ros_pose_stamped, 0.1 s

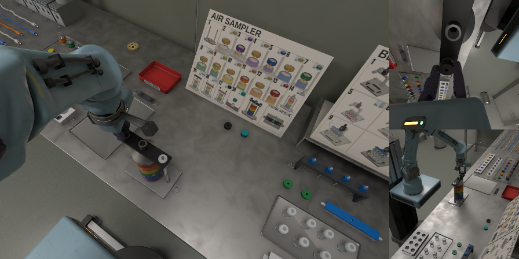R 408 149 215, 0 0 -100, -91 -41 0, 27. Base. Camera 285 -125 664, 45 26 -86, 55 -83 4
pose: {position: {x: 0.4075, y: 0.1494, z: 0.2154}, orientation: {x: 0.841, y: -0.541, z: 0.003, w: 0.000}}
gripper: {position: 0.0269}
base: {forward: 0.0000, left: 0.0000, turn_left: 0.000}

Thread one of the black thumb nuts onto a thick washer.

pose: {position: {x: 0.4062, y: 0.1564, z: 0.2144}, orientation: {x: 0.700, y: -0.714, z: 0.002, w: 0.001}}
gripper: {position: 0.0223}
base: {forward: 0.0000, left: 0.0002, turn_left: 0.000}
